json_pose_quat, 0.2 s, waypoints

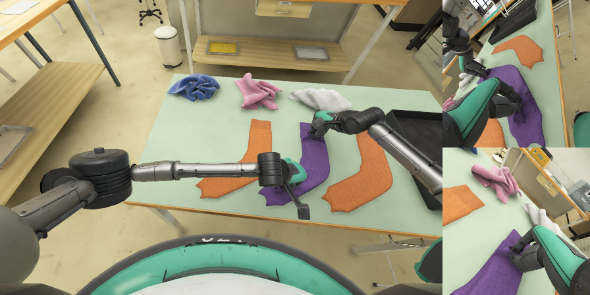R 504 -341 821, 0 0 -100, 100 5 0, 0, tips 15 37 124, 20 50 125, 7 50 125, -13 48 122, -28 50 110. L 299 -201 820, 0 0 -100, -46 89 0, 0, tips 17 -44 125, 22 -57 126, 8 -53 127, -13 -48 121, -28 -50 110. Base. Head 0 54. Camera 93 0 1370, 54 0 -84, 0 -100 0
{"right": {"position": [0.504, -0.341, 0.821], "rotation": [0.002, -0.690, -0.724, 0.001], "gripper": 0.000, "thumb": [0.015, 0.037, 0.124], "index": [0.020, 0.050, 0.125], "middle": [0.007, 0.050, 0.125], "ring": [-0.013, 0.048, 0.122], "little": [-0.028, 0.050, 0.110]}, "left": {"position": [0.299, -0.201, 0.820], "rotation": [0.001, 0.238, -0.971, -0.002], "gripper": 0.000, "thumb": [0.017, -0.044, 0.125], "index": [0.022, -0.057, 0.126], "middle": [0.008, -0.053, 0.127], "ring": [-0.013, -0.048, 0.121], "little": [-0.028, -0.050, 0.110]}, "base": [0.000, 0.000, 0.000], "head": [0.000, 0.949]}

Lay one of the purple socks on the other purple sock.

{"right": {"position": [0.511, -0.342, 0.820], "rotation": [-0.001, -0.693, -0.721, -0.001], "gripper": 0.055, "thumb": [0.016, 0.008, 0.124], "index": [0.021, 0.079, 0.125], "middle": [0.004, 0.081, 0.125], "ring": [-0.013, 0.076, 0.122], "little": [-0.029, 0.080, 0.111]}, "left": {"position": [0.296, -0.194, 0.818], "rotation": [0.000, 0.240, -0.971, -0.002], "gripper": 0.057, "thumb": [0.015, -0.007, 0.123], "index": [0.021, -0.086, 0.124], "middle": [0.004, -0.080, 0.124], "ring": [-0.013, -0.080, 0.122], "little": [-0.029, -0.078, 0.111]}, "base": [0.001, 0.000, 0.000], "head": [0.000, 0.945]}
